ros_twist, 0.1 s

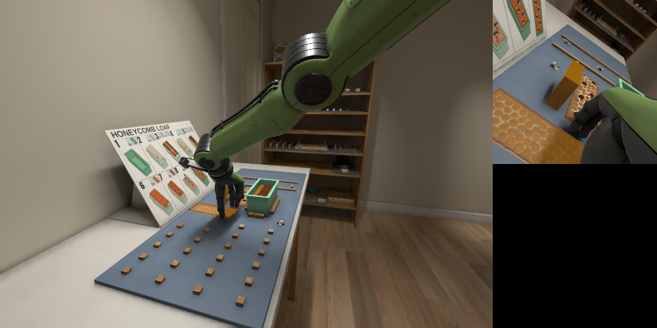R 310 -682 31, -1 -1 -100, -59 -81 1, 61, tips 15 9 125, 24 85 126, 7 85 125, -10 40 66. Base. Camera 396 -44 330, -21 -95 -25, -98 22 -1

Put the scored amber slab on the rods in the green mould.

twist: {linear: {x: -0.001, y: 0.005, z: -0.020}, angular: {x: -0.08, y: -0.08, z: -0.01}}
gripper: {position: 0.061}
thumb: {thumb_x: 0.000, thumb_y: 0.000, thumb_z: 0.000}
index: {index_x: 0.000, index_y: 0.000, index_z: 0.000}
middle: {middle_x: 0.000, middle_y: 0.000, middle_z: 0.000}
ring: {ring_x: 0.000, ring_y: 0.000, ring_z: 0.000}
cmd_vel: {linear: {x: 0.000, y: 0.000}, angular: {z: 0.00}}
